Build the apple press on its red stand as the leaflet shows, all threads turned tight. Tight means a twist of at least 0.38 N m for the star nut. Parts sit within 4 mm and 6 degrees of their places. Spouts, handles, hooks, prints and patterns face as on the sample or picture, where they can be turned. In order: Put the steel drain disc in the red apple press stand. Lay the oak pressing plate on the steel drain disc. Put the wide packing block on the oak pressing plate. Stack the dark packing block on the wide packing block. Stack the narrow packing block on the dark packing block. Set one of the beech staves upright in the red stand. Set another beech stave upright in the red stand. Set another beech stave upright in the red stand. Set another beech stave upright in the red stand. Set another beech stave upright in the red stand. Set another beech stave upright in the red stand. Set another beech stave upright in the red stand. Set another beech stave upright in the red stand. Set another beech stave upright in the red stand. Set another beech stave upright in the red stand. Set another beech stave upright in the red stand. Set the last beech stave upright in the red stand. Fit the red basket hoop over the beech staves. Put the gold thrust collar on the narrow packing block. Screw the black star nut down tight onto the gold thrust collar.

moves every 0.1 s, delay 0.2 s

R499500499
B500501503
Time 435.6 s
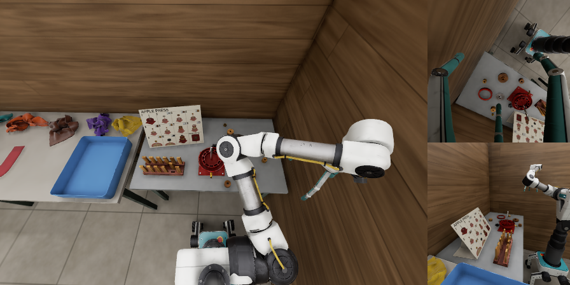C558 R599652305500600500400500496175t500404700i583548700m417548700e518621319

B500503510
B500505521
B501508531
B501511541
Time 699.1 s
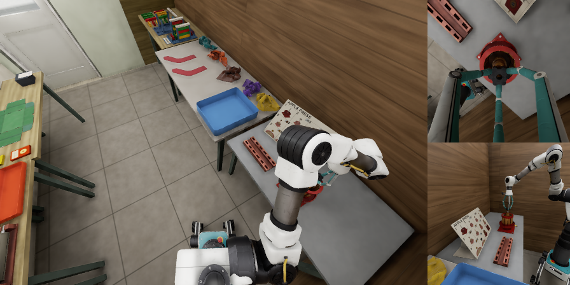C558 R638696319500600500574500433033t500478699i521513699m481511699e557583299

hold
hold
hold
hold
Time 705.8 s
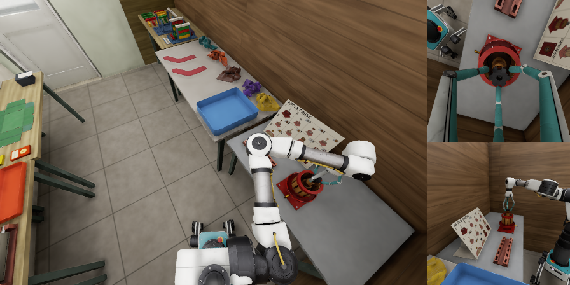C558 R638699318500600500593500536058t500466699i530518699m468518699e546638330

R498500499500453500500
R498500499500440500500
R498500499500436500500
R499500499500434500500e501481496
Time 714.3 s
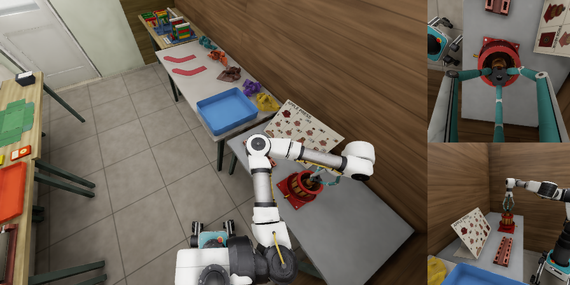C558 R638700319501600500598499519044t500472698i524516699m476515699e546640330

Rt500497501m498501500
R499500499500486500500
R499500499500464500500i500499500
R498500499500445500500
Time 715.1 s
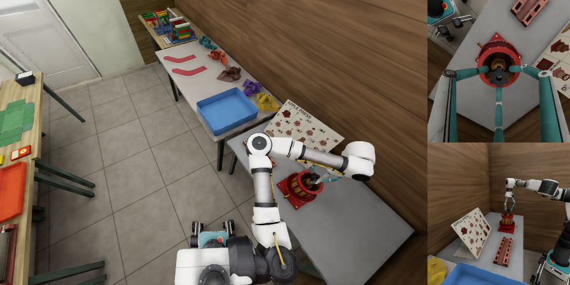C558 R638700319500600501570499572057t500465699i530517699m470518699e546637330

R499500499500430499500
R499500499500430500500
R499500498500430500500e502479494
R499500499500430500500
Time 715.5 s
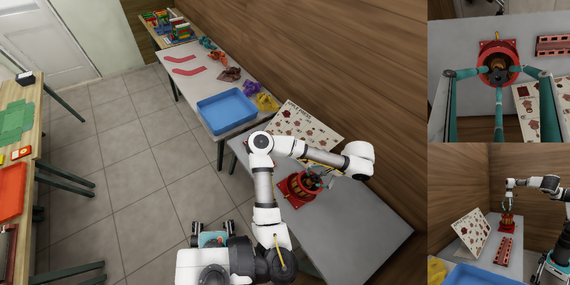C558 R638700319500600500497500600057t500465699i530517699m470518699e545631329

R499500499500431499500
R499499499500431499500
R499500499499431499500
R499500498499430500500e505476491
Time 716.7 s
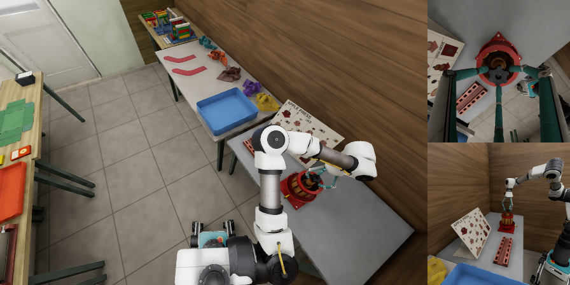C558 R638700319500600500444500417057t500465699i530517699m470518699e547606318

R498500499500430500500
R499500499500430500500
R499500498500431499500
R499500498500445499500
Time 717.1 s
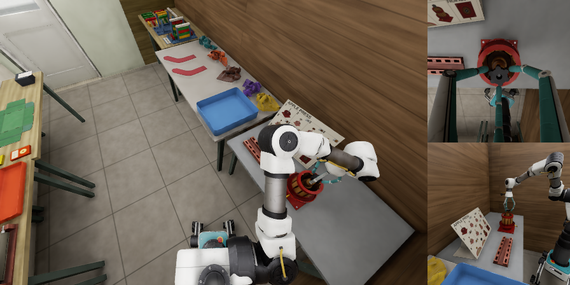C558 R638700319500600500512500401057t500465699i530517699m470518699e549599313

R499500499500466500500
hold
hold
hold
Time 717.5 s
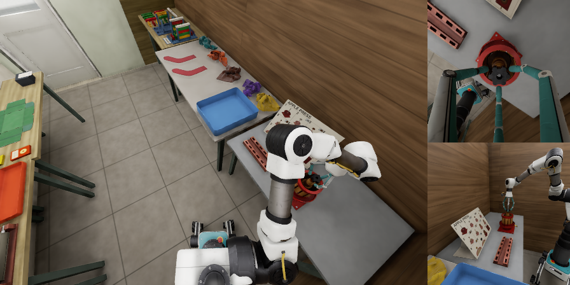C558 R638700319500600500564500423057t500465699i530517699m470518699e553591307

hold
Rt500503500i497498500m502498500
Rt500505500i496498500m504498500
Ri496498500m504498500
Rt500505500i496498500m504498500
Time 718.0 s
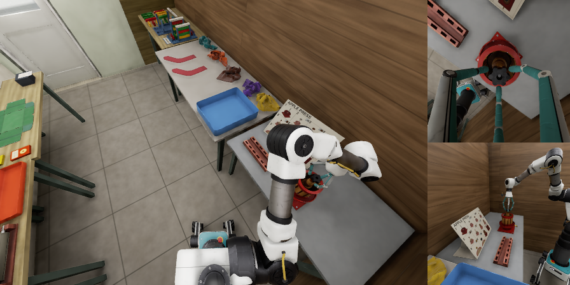C558 R638700319500600500566500425052t500468699i528516699m471517699e553591307

Rt500505500i496498500m504498500
Rt500505500i496498500m504497500
Rt500505500i496498500m504498500
Rt500505500i496497500m504498500
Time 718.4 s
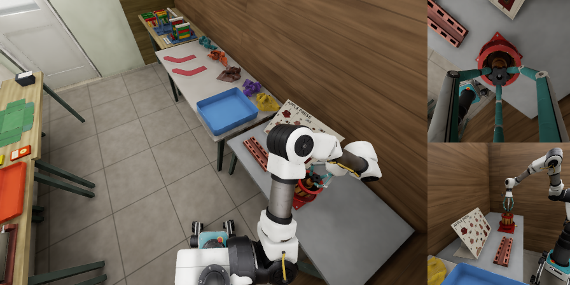C558 R638700319500600500566500425042t500474699i524514699m476515699e553591307

Rt500499500i501500500m504498500
Ri501500500m504497500
Rt500509497i489493496m509494497
Rt500523493i474485491m522487491
R499500499500505500500i475486491
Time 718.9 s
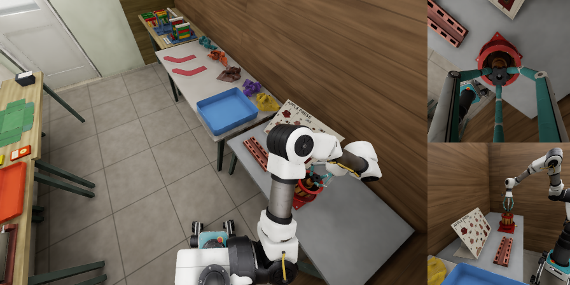C558 R638700319500600500566500424037t500475699i523513699m480512700e553591307

R498500498500524500500t500522493i473484490m526485490
R499500498501545500500t500522493i471483489m527483489
R499500498501560499500
R499500499500566500500t500526491i466482486m530481486
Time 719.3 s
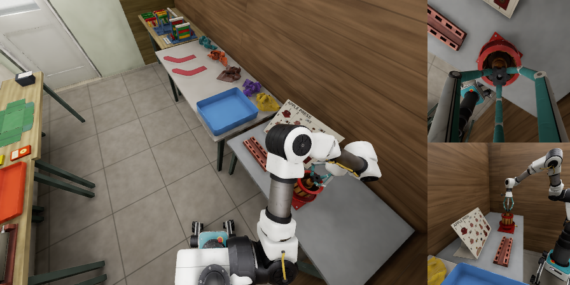C558 R638700319500600500547500412033t500478699i522511699m481512699e552593309

R498500498500568500500t500524492i469485488m527483488
R499500498500569500500t500526491i466483486m530481487e495528519
R498500498500569500500t500529489i462481484m534479484
R498500498500569500500t500533487i459479481m537477481
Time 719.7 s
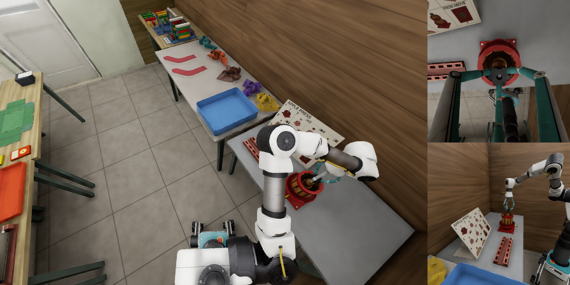C558 R638700319500600500482500402033t500478699i522511699m481511699e549600314

R498500498500568500500
R497500497500568500500t500532488
R497500497501568500500m538478481
R497500498501569500500e501524511
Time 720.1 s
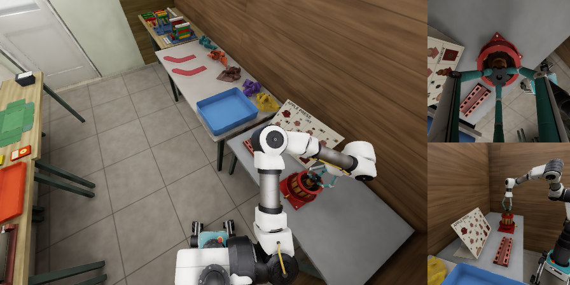C558 R638700319501600500412500452032t500478698i521511699m480511699e545612321

R497500498501569500500
R497500498500569501500
R497500498500569501500
R496500498501569501500e503522508
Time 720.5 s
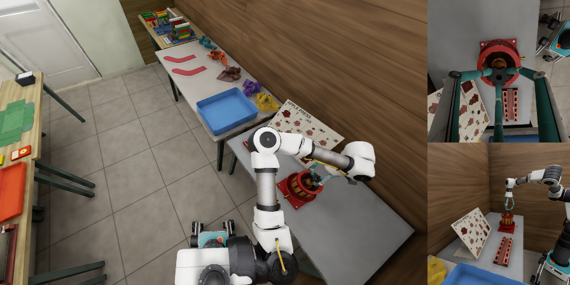C558 R638700319501600500402501519032t500478698i521512699m480510699e544618324

R496500499501568500500e505520507
R496500499501568500500e505519507
R496500499500568501500e505518506
R497500499500569501500i462478482m540479481
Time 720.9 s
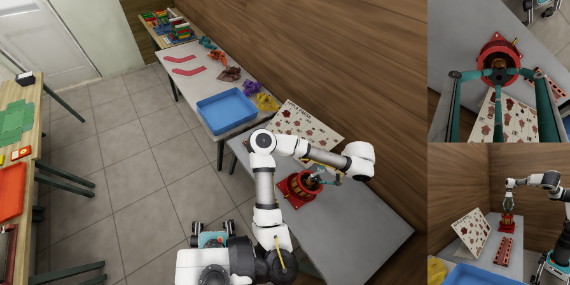C558 R638700318501600500453500588032t500478698i520512699m479510699e544627327

R497500500501569501500
R497500500501569500500
R497500500501569500500i463476482m541480480
R497500500500568500500
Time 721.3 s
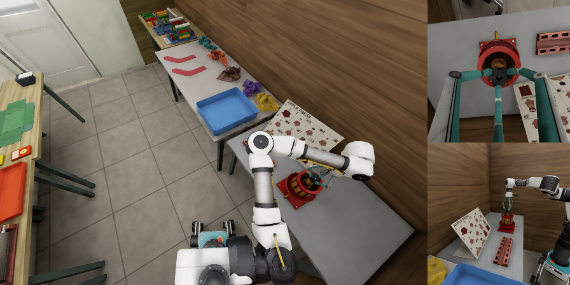C558 R638700319500600500521500598032t500478698i520513699m479510699e544632329

R497500500501568500500e506515503
R498500500501563500500
R498499500501545500500
hold
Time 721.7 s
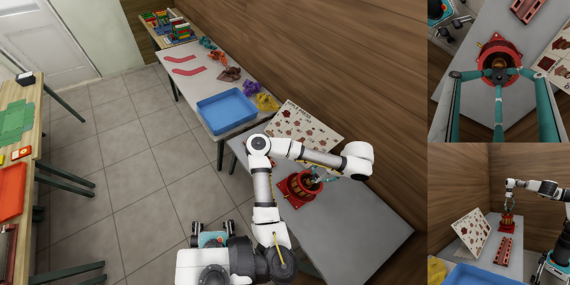C558 R638700318501600500589499546032t500479698i520513699m480511699e545639330

hold
hold
Rt500530489i461476481
Rt500529489i463477482m538479481
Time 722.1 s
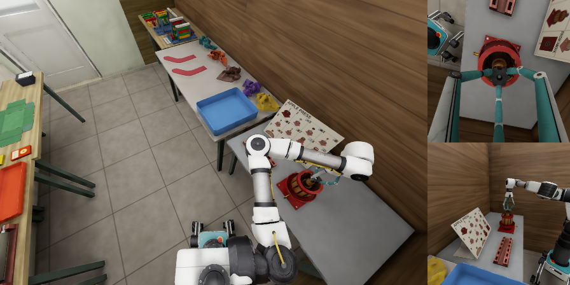C558 R638700318501600500596499527032t500479698i521512699m480512699e545641330

Rt500514496i481488494m519490493
Rt500499500i500500501m500500501
Ri501500500m499501500
Rt500499500i501500500m499501500
Rt500499500i502500499m499500499
Rt500497500i503501500m499501500
Rt500489501i509504500m493504500
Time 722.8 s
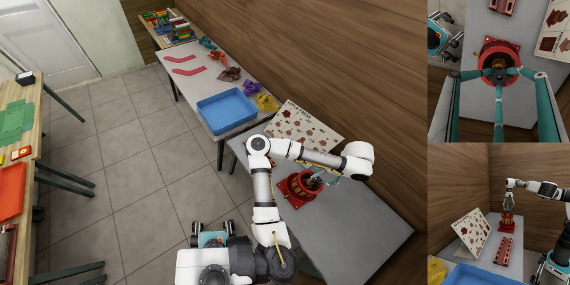C558 R638700319501600500596499527038t500477698i522514700m477513700e546641330

Rm492505500
Ri505502500m494503500
Rm498501500
R499501499500487500500
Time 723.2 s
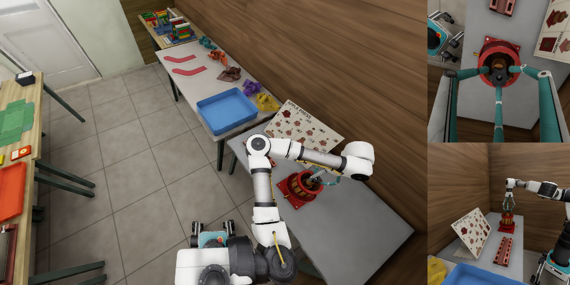C558 R638700319501600500596499527057t500466699i530518699m469518699e546641330

R499501499500467500500
R499500499500448500500
R499500498500438500500e503483497
R499500498500435500500
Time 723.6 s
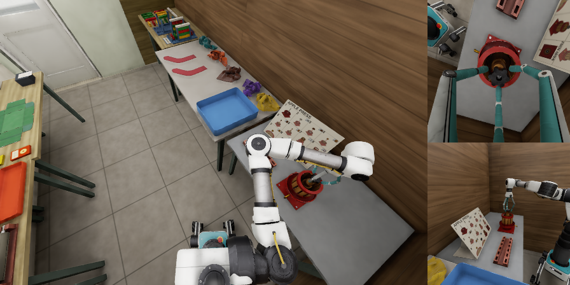C558 R638700319500600500584500554057t500466699i530517699m469518699e546639330

R498500499499435500500
R499500499499435499500
R499500499500434499500
R499500499500434500500
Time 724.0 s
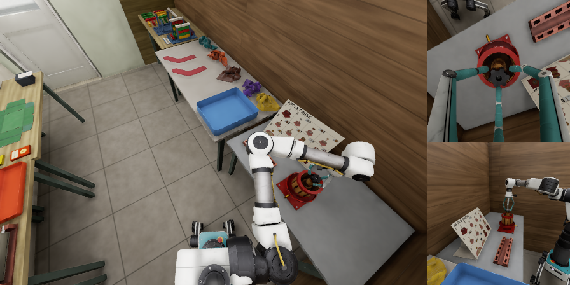C558 R638700319500600500525500597057t500466699i530517699m469518699e545633329

R499500499500434500500e503478494
R499500499500434499500
R499500499500434499500
R498500498500434499500
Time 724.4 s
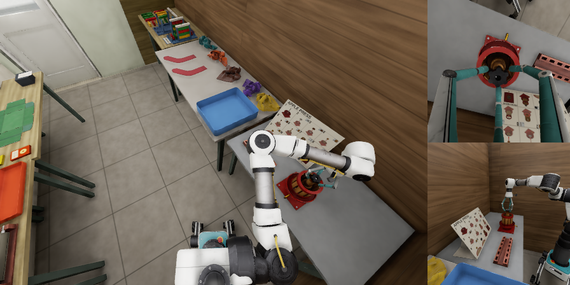C558 R638700319500600500451500587057t500466699i530517699m469518699e545627327

R499500499499434500500
R499500499499434500500e503478492
R499500499499434500500
R499499499500435499500
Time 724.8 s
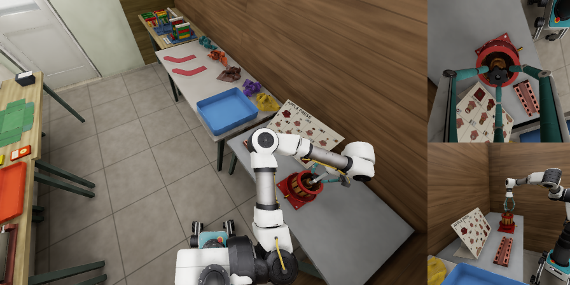C558 R638700319500600500404500529057t500465699i530517699m469518699e545621325

R499500499500435500500
R499500499500435500500
R499500499500434500500
R499500499500434499500
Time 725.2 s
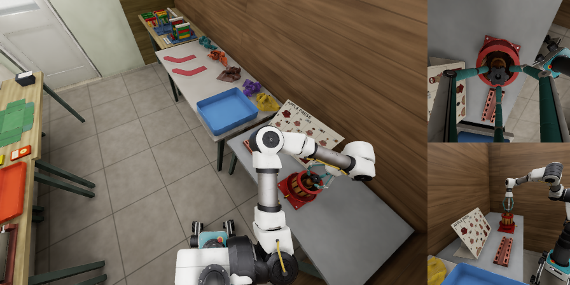C558 R638700319500600500411500455057t500465699i530517699m469518699e546613322

R499500499500434500500e509473485
R499500499500447500500
R499500499500468500500
R499500498
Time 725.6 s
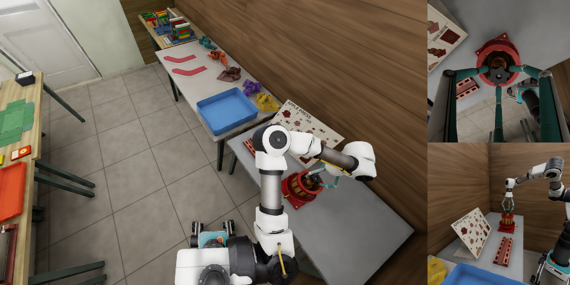C558 R638700319500600500457500410057t500465699i530517699m469518699e547607319

hold
hold
R499500499
Rt500503500i497498500m503498500
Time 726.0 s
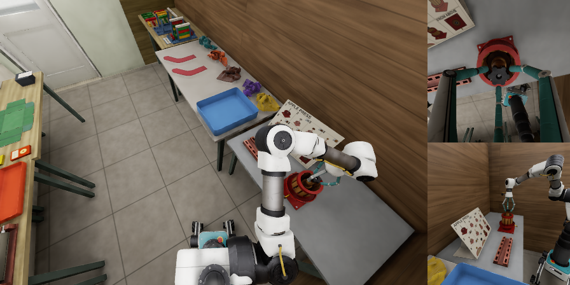C558 R638700319500600500475500403057t500465699i530517699m469518699e548603316

Rt500505500i496498500m504498500
Rt500505500i496498500m504498500
Rt500505500i496498500m504498500
Rt500505500i496498500m504498500
Rt500505500i496498500m504498500
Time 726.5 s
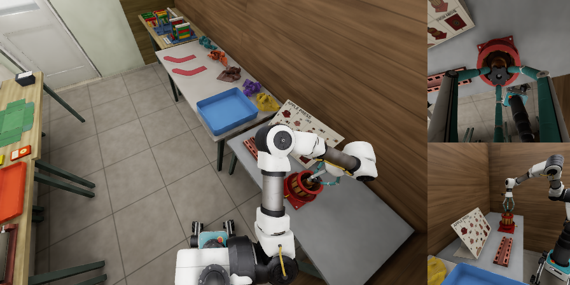C558 R638700319500600500475500403048t500470699i527515699m473516699e548603316

Rt500501500i496498500m504498500
Rt500499500i496497500m504498500
Ri500499500m504497500
Rm504497500
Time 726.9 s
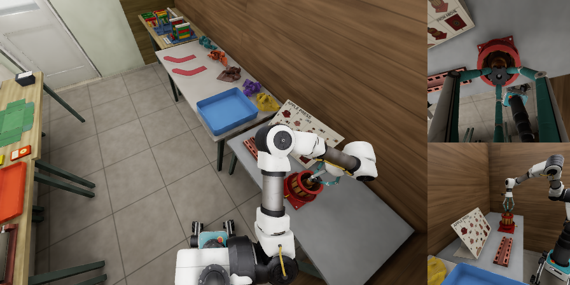C558 R638700319500600500475500403039t500473700i523513700m479513699e548603316

Rt500501500i498500500m501500500
Rt500512496i484492495m513492495
Rt500520494i475486491m523487491
Rt500521494i473485490m525485490
R498500499501504500500t500521493i471483488m529483487
R498500499501523500500
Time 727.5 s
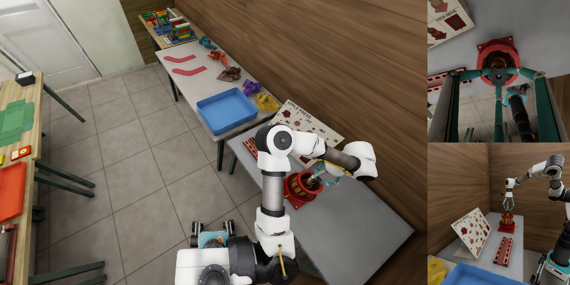C558 R638700319500600500475500403034t500475698i521512699m481511699e548603316

R498500499501544500500i471483488
R499500499500559500500t500521494i469484488
R499500499500565500500
R499500499500567500500t500522493i468484487m529481487
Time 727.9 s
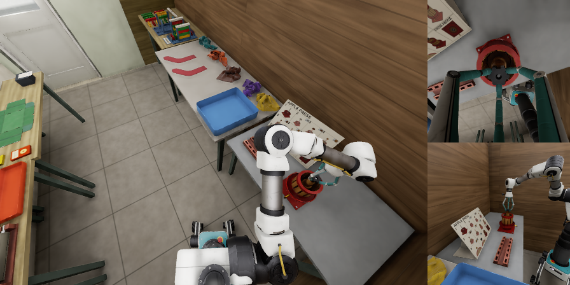C558 R638700319500600500455500411033t500476698i521511699m482511699e547605318

R499500498500568500500t500523493i467483487
R499500498501568500500i467483486m531481486
R498500498501568500500t500526491i465482484m534479484e502521509
R498500498501568500500t500529490i462479482m538478481
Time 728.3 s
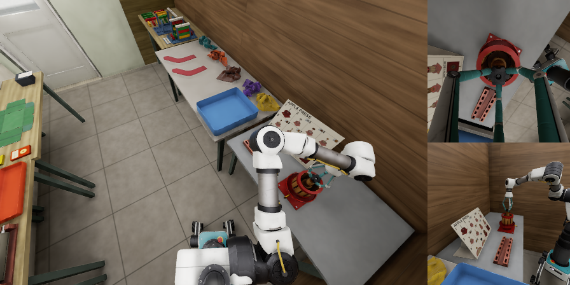C558 R638700319500600500403500476033t500476698i520511699m481511699e545617323

R498500498500567500500t500531489i460478481m540477480
R498500498500567500500i461478481
R498500498500567500500m539478481
R498500498501568500500e505519507
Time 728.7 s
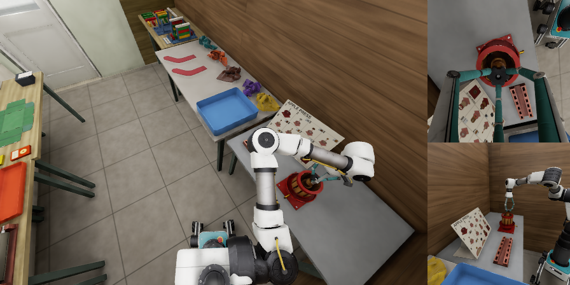C558 R638701319501600500410500543033t500476698i519512699m481510699e545622325

R497500498501568500500
R497500498501568501500
R497500498501568501500
R497500498501568501500
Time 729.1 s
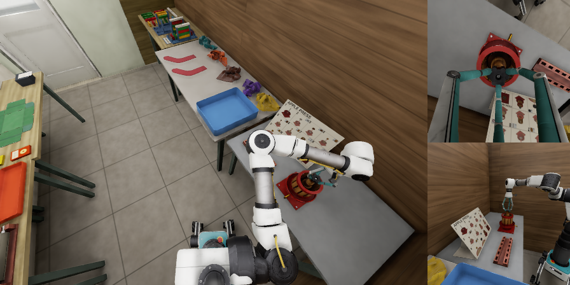C558 R638701319501600500466500594033t500476698i519512699m481511699e544629328

R497500498500567500500e505517504
R497500498500567500500t500529490i462476481m540478480
R497500499500567501500
R497500499501568501500
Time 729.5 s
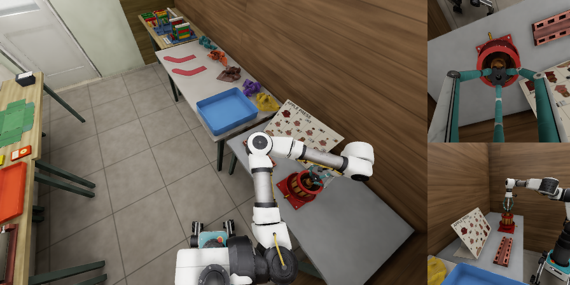C558 R638701319501600500542499591032t500477698i519513699m481511699e545636329

R497500499501563501500e507511502
R497500499501544500500
R497499499500523500500
hold
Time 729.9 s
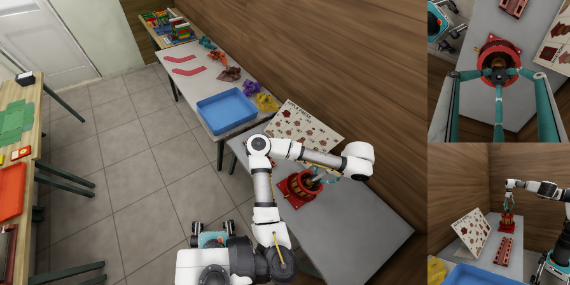C558 R638701318500600500593500536033t500477698i519513699m481512699e545641330

hold
hold
R498500499500500500500
hold
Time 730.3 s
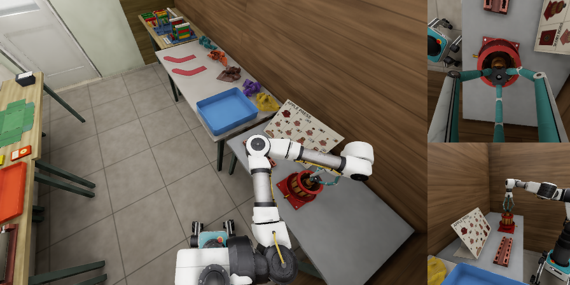C558 R638701318501600500599499516033t500477698i519513699m481512699e545642330

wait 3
Rt500516495i477486491m523487491
Rt500501500i498499500m502499500
Rt500499500i501500500m499500500
Rt500498500i501500500m499501500
Rt500498500i501500500m499500500
Rt500497500i502500500m499500500
Rt500491501i508504500m492504500
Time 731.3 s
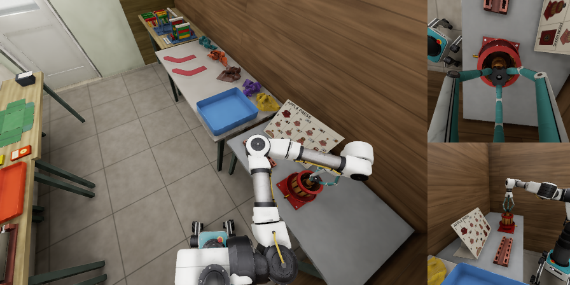C558 R638701319501600500599499516038t500475698i522514699m478514699e546642331

Rt500492501i509504500m490505500
Ri506503500m492504500
Rm497501500
R499500499501490500500t500499501
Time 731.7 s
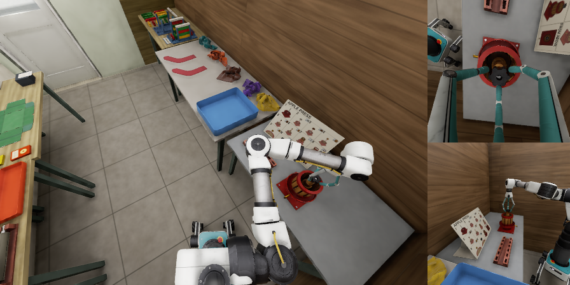C558 R638701319501600500599499516057t500466699i530518700m469518700e546642331

R498500499500469500500m501499500
R498500499500448500500
R498500499500436500500
R499500499500432500500e502483497
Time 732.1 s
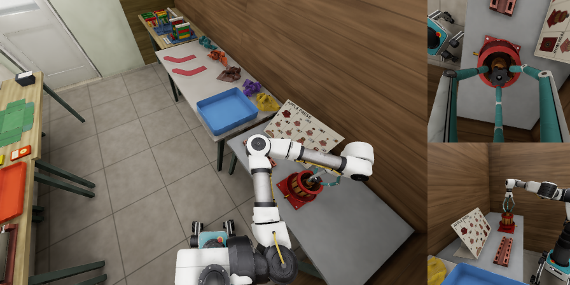C558 R638701319500600500590500543057t500465700i530518700m470517700e546640330

R499500499500431500500
R499500499500430500500
R499500499500430499500
R499500499500430499500e501482496
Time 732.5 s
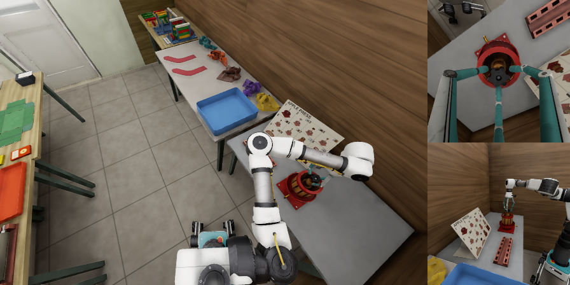C558 R638701319500600500542500591057t500465700i530518700m470517700e546636330

R498500499499431499500
R499499499499431499500
R499500499499430500500e504479494
R499500499500430500500
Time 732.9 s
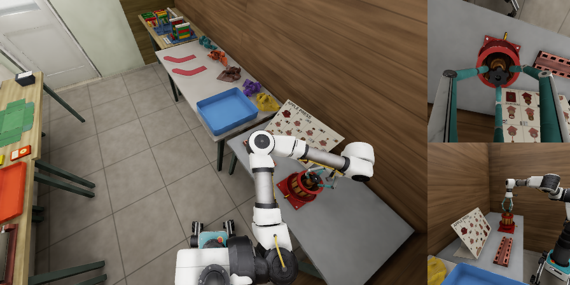C558 R638701319500600500464500593057t500465700i530518700m470517700e545630328

R499500498500430500500
R499500498500431499500
R499500499500431499500e504477491
R499500499500430499500
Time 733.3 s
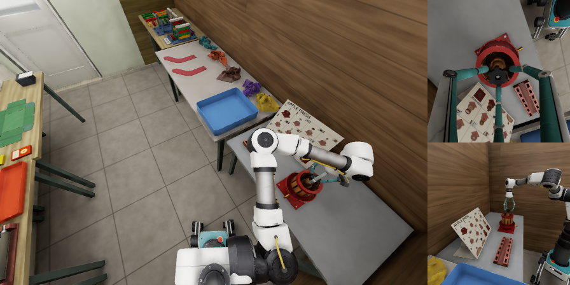C558 R638701319500600500408500538057t500465700i530518700m470517700e545624327

R498500499500430500500
R499499499499430500500
R499500499499431499500
R499500499500430499500e508475487
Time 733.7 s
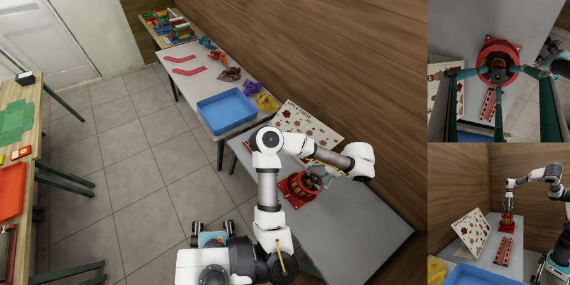C558 R638701319500600500413500451057t500465700i530518700m470517700e546613322

R499500499500430500500
R499500499500430500500
R499500499500431500500
R499500499500431500500
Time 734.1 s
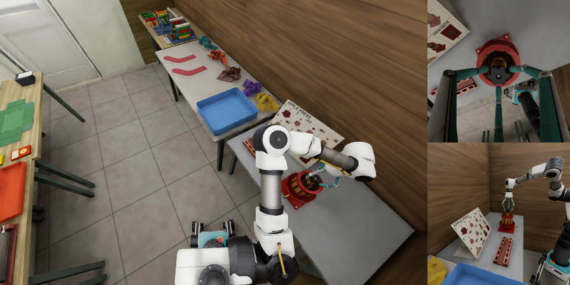C558 R638701319500600500475500403057t500465700i530518700m470517700e548605318

R499500499500431500500e514471479
R499499499500440499500
R499500499500461499500
hold
